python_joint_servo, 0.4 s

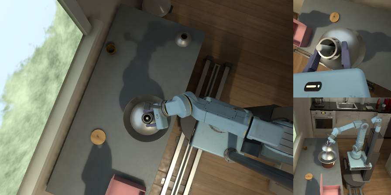R joints 59 -10 60 120 50 37 102, 499 122 1102, 65 38 -66, 50 -87 0, 50. Torso joints 412. Base. Camera 492 143 1950, 3 -10 -99, -94 -33 0
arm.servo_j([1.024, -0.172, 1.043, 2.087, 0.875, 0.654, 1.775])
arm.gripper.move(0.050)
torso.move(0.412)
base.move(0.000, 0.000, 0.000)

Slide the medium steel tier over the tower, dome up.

arm.servo_j([1.016, -0.158, 1.047, 2.107, 0.899, 0.625, 1.758])
arm.gripper.move(0.041)
